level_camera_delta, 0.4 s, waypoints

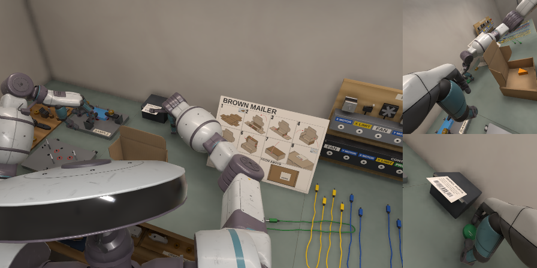R -91 1007 1150, 1 100 3, 8 -3 100, 29, tips 25 24 133, 25 92 135, 8 55 93. L -424 800 922, 23 97 9, -89 24 -38, 24, tips 21 -27 153, 22 -89 154, 8 -54 93. Base. Camera 1009, 2 68 74, 100 -3 0

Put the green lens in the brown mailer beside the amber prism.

R500505500500500500501t499500500i500500500m500500500 Lt500500500i500500500m500500500 B500500500
